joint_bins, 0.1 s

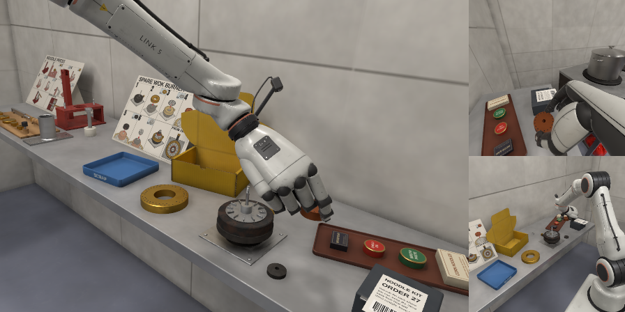R joints 36 32 94 -79 46 138, 586 -547 967, 48 -33 -81, -57 -82 0, 29, tips 21 34 176, 22 104 178, 9 64 89, -14 61 79, -31 59 72. Torso joints 509. Camera -5 -717 1285, 80 49 -36, 54 -84 7

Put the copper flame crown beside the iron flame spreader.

130 136 128 120 124 140 25 128 128 128 128 128 128 128 128 128 128 128 128 128 128 128 128
